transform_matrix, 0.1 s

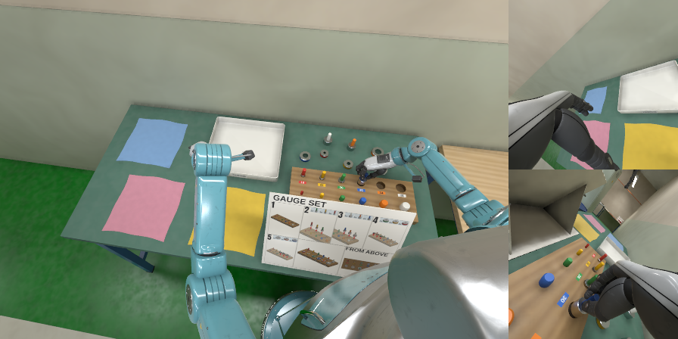R 359 -442 925, 5 4 -100, 68 73 6, 4, tips 16 37 124, 22 54 125, 4 57 125. L 559 83 1191, 0 0 -100, -100 0 0, 96, tips 15 12 123, 21 -106 124, 4 -106 125. Base. Camera 159 185 1834, 44 -27 -86, -55 -83 -2
right matrix: -0.729 0.682 0.054 0.359 0.684 0.728 0.038 -0.442 -0.013 0.064 -0.998 0.925; gripper: 0.004; thumb: 0.016 0.037 0.124; index: 0.022 0.054 0.125; middle: 0.004 0.057 0.125
left matrix: 0.000 -1.000 -0.001 0.559 -1.000 0.000 0.000 0.083 0.000 0.001 -1.000 1.191; gripper: 0.096; thumb: 0.015 0.012 0.123; index: 0.021 -0.106 0.124; middle: 0.004 -0.106 0.125
base: 0.000 0.000 0.000

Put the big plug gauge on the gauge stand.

right matrix: -0.729 0.681 0.068 0.357 0.685 0.727 0.049 -0.442 -0.016 0.082 -0.996 0.923; gripper: 0.000; thumb: 0.017 0.050 0.119; index: 0.021 0.047 0.122; middle: 0.004 0.052 0.123
